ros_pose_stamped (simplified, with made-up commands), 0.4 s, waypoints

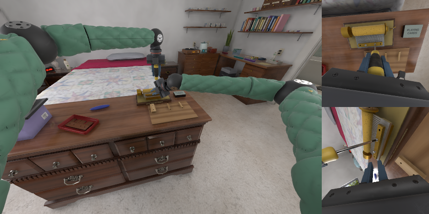R 804 -22 113, 60 56 -58, -42 -39 -82, 14. L 863 -50 216, 0 0 -100, -17 -99 0, 29. Base. Head -6 35. Camera 144 -10 461, 81 -8 -58, -10 -100 0
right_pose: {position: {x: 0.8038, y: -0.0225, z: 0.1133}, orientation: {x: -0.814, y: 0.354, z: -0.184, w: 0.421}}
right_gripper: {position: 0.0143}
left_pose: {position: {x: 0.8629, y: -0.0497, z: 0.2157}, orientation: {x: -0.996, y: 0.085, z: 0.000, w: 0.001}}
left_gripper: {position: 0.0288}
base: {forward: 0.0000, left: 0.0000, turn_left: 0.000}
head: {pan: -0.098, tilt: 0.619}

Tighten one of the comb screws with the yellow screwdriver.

right_pose: {position: {x: 0.8036, y: -0.0225, z: 0.1133}, orientation: {x: -0.814, y: 0.354, z: -0.184, w: 0.421}}
left_pose: {position: {x: 0.8640, y: -0.0493, z: 0.2165}, orientation: {x: -0.940, y: -0.341, z: 0.002, w: -0.003}}
left_gripper: {position: 0.0000}
